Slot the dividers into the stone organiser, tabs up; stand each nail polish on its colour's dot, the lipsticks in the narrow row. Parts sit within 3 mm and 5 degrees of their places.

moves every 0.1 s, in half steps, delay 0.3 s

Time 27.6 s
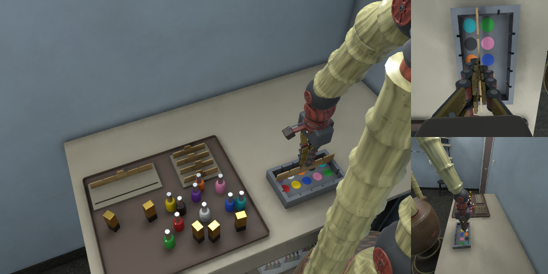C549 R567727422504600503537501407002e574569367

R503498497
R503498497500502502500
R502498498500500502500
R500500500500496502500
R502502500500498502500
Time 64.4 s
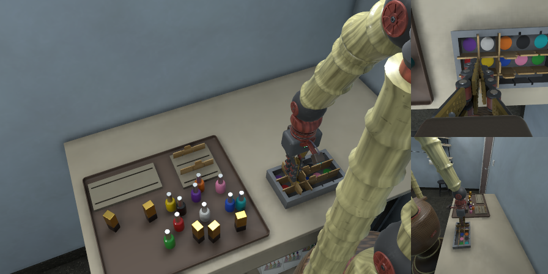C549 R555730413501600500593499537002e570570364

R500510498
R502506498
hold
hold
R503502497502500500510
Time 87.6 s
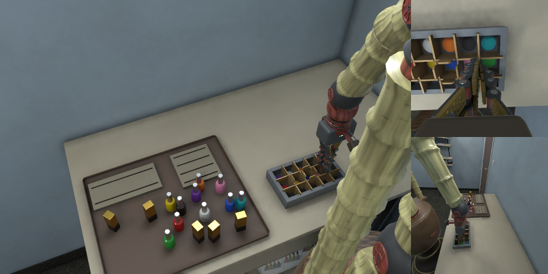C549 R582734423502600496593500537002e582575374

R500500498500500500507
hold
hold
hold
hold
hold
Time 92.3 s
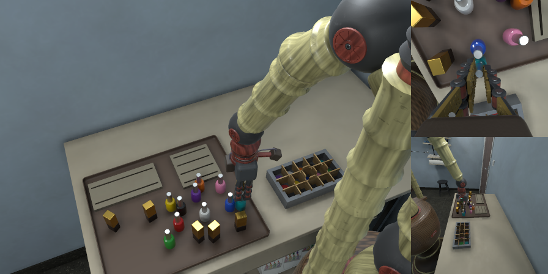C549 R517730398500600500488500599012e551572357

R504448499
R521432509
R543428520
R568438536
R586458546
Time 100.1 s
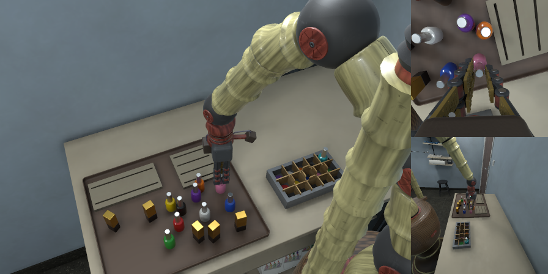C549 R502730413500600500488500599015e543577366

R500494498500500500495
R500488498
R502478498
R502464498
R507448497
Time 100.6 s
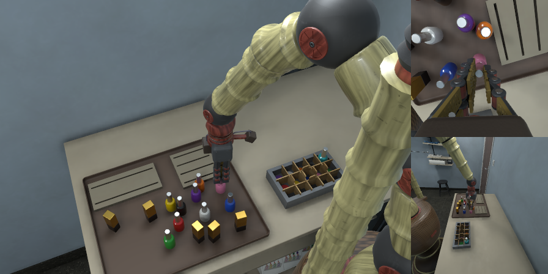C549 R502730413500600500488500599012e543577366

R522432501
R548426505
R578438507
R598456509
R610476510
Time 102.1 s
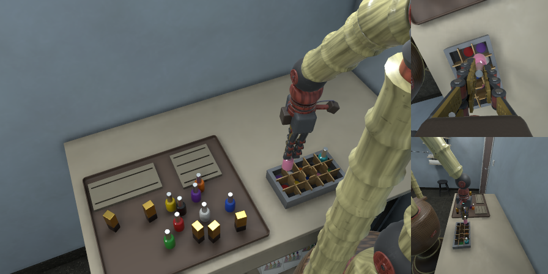C549 R554711419498600500488500599012e574563354

R552512505
R524508501
R508502500
R502498498
hold
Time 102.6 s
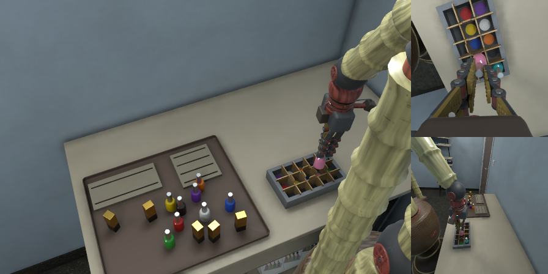C549 R576713421498600500488500599012e581563356

hold
R502512498
R500528498
R501544496498500500500
R500548498
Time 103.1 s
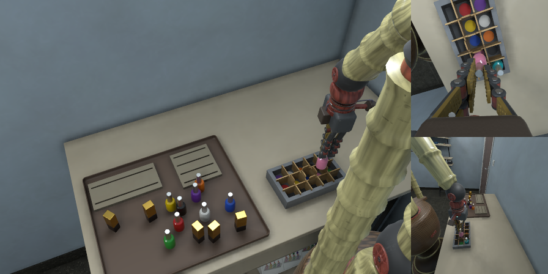C549 R577714421499600500488500599012e581564356

R503546497
R502538498
R503524497
R501512496502500500510
R500502498
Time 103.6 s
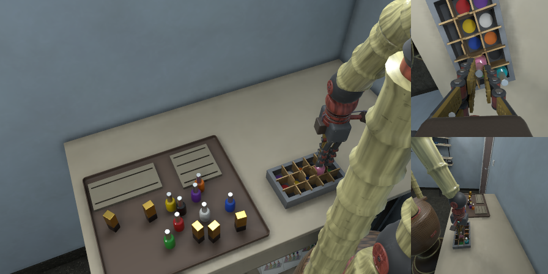C549 R577726422500600499488501599012e581569365

R500502498
hold
R502502498500500500500
hold
hold
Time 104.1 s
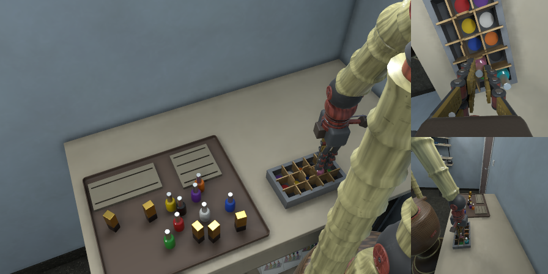C549 R577728421500600500488500599014e581570367

hold
hold
R498480498
R491466496500500500506
R460458485
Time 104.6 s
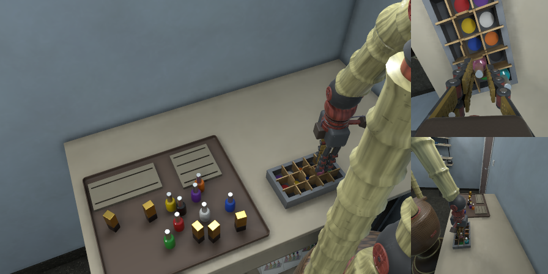C549 R577729421500600500488500599022e581571368

R425464469
R400474461
R392484460
R392492460
R393496458
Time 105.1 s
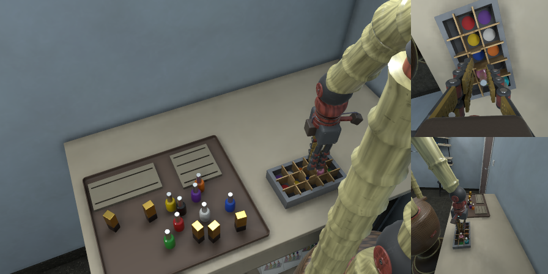C549 R567721418500600500488500599024e577567361

R393498458499500504500
R393498458
R393498458
R393500458
R393504458
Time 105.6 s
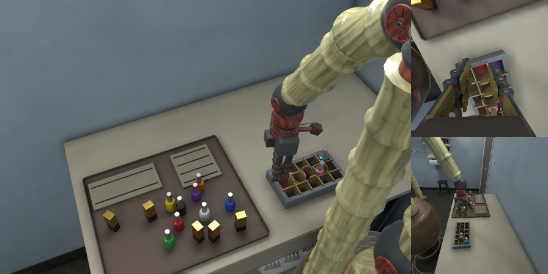C549 R540720408501600500488500599028e567566355

R398508461
R423510469
R451510481
R480508489
hold
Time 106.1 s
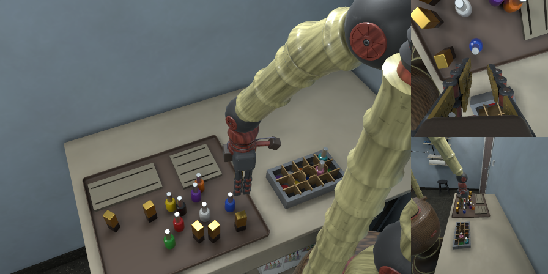C549 R513722398501600500488500599028e554568353

R500498498
Re494496509
hold
hold
hold
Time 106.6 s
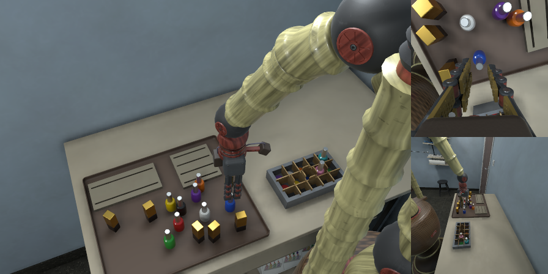C549 R509723397500600500488500599028e551569353

R503512497
R503526497
R503532497
R500526500
R500514498
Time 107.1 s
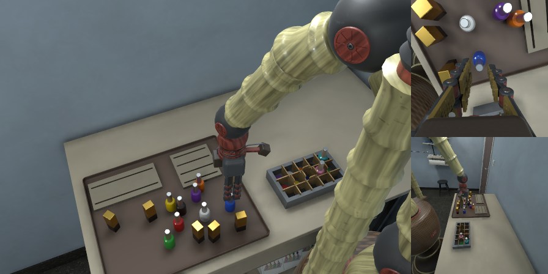C549 R509725396500600500488500599028e550569354

hold
R502496498
R505496497502500500480
hold
hold
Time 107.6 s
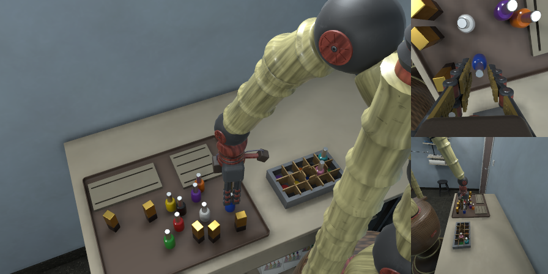C549 R509730397500600500488500599028e547572357

R500498498
hold
hold
hold
R502496498
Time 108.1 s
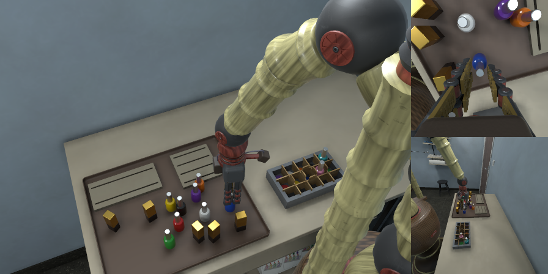C549 R509730396500600500488500599023e547572357

hold
R502496498500500502495
R502494498
R502488498
R500478498
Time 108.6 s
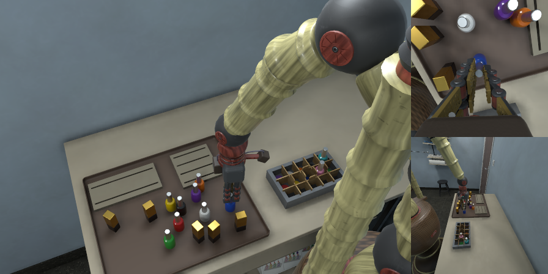C549 R509730396500600500488500599012e547572357

R500464498
R504450499
R521434507
R544426514
R572436524
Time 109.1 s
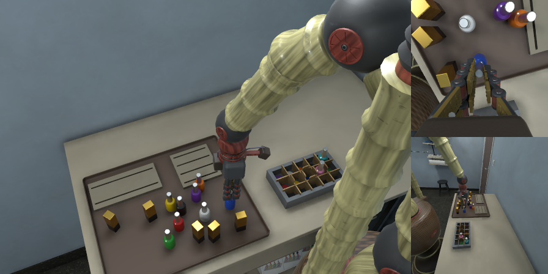C549 R509726396499600500488500599012e549570355

R592454531
R603476535
R607486536
R607494534501500496500
R609496534
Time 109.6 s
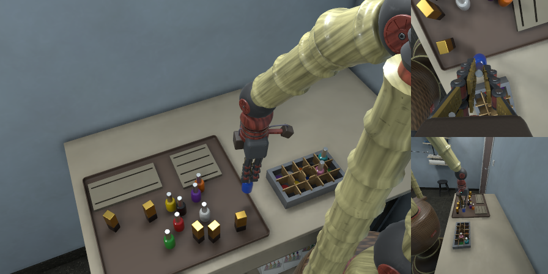C549 R524712402498600500488500599012e562563348

R609500534
R609502534
R607504534
R599508532
R576510525
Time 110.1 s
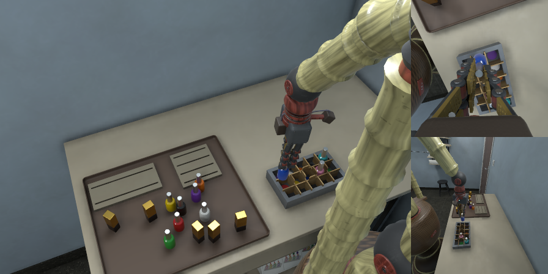C549 R550711411498600500488500599012e572561349

R550512515
R523508505
hold
R502498498
hold
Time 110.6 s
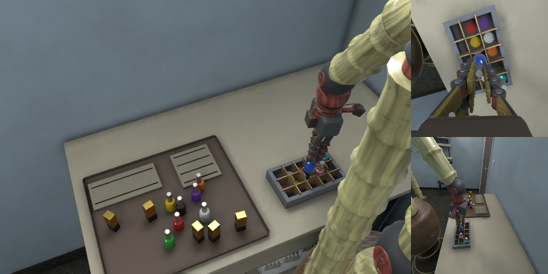C549 R568714418499600500488500599012e578563354

hold
R502512500498500500500
R502528498
R502544498498500500500
R502550498
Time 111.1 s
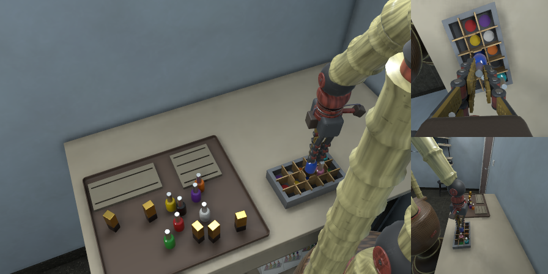C549 R569714418499600500488500599012e578563354

R501546496
R501536496
R501522496
R503514497500500502510
hold
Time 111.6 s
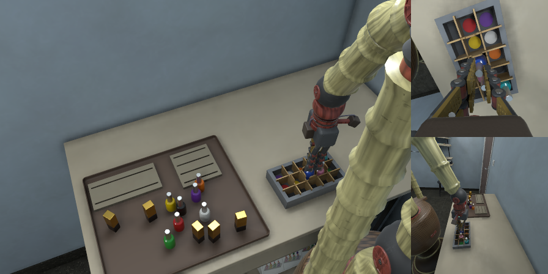C549 R568725418500600498488501599012e577568363

R502502498
hold
hold
hold
hold
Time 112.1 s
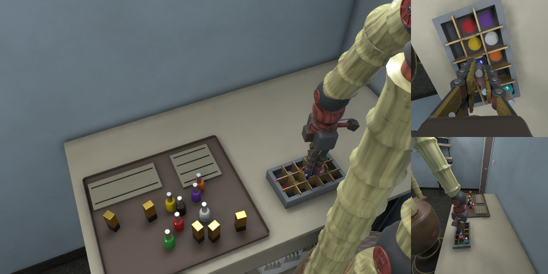C549 R569728418499600498488502599014e577570366

hold
hold
R500480498
R493466494500500500506
R460458485
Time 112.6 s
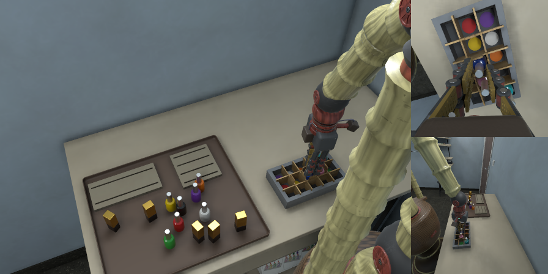C549 R569729418499600498488502599022e577570366

R425466469
R402474462
R395484458500500500500
R394490460
R394494460
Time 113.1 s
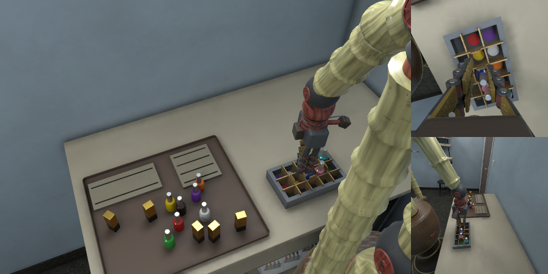C549 R559721414500600499488501599023e574566360

R394496460
R393498458
R393498458501500504500
R393498458
R392498460
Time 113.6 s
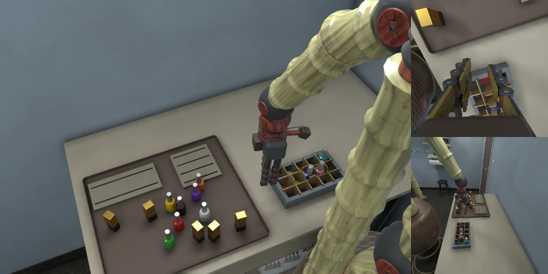C549 R532720405501600499488501599028e563566354

R392500460
R394504460
R402508460500498502500
R425510469
R451510479
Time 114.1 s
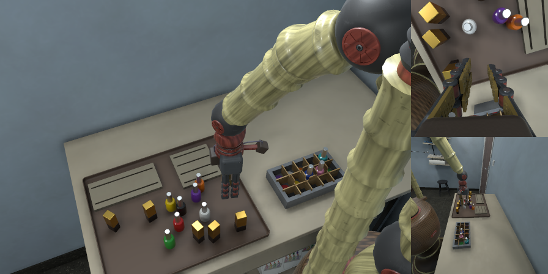C549 R505720395500600500488500599028e551568351

R480506489
hold
R500498498
hold
hold
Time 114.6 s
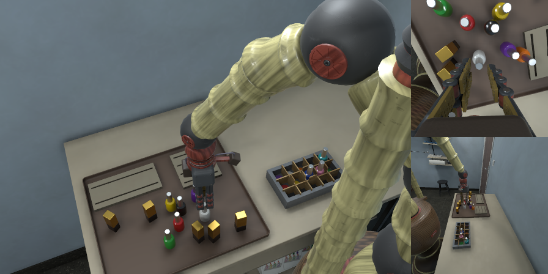C549 R490723389500600500488500599028e541571350

hold
R503512497
R503528497
R503536497
R500530498
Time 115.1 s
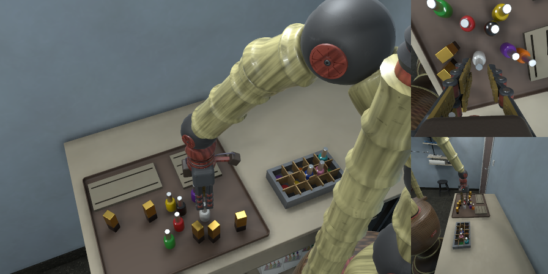C549 R490723389499600500488500599028e541571351

R502516498
hold
hold
R502494498500500500480
R500496498
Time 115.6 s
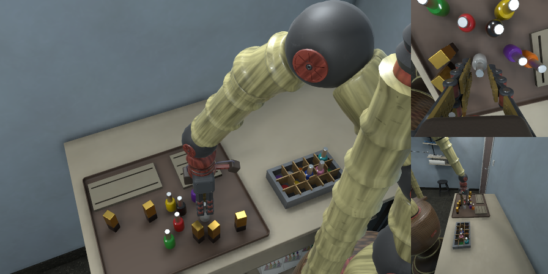C549 R490731389500600500488500599028e537575354

hold
hold
hold
hold
hold
